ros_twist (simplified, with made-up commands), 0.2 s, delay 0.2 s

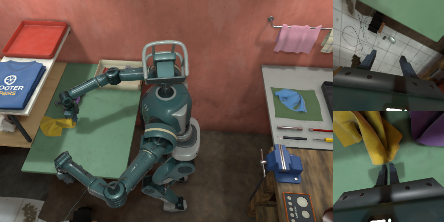R 614 -87 840, 0 -1 -100, 1 -100 1, 8. L 458 361 942, 0 0 -100, -98 -18 0, 66. Base. Camera -60 918 2274, 6 -61 -79, -100 -8 -1

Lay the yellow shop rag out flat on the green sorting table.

right_twist: {linear: {x: 0.017, y: 0.001, z: -0.039}, angular: {x: 0.00, y: 0.00, z: 0.00}}
right_gripper: {position: 0.009}
left_twist: {linear: {x: 0.000, y: 0.000, z: 0.000}, angular: {x: 0.00, y: 0.00, z: 0.00}}
left_gripper: {position: 0.066}
cmd_vel: {linear: {x: 0.000, y: 0.000}, angular: {z: 0.00}}
